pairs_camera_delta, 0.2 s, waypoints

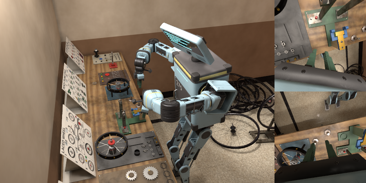R 17 -52 1793, -1 82 58, 25 56 -79, 34. L 49 160 1534, -11 67 73, 21 -71 68, 26. Base. Camera 1166, -1 -82 -58

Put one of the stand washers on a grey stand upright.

R: position x=+0 y=+0 z=+0 rotation rx=+0.1 ry=+0.0 rz=+0.0 | L: position x=+10 y=+28 z=-29 rotation rx=+3.5 ry=+4.0 rz=+8.1 | base forward=+0 left=+0 turn_left=+0.0
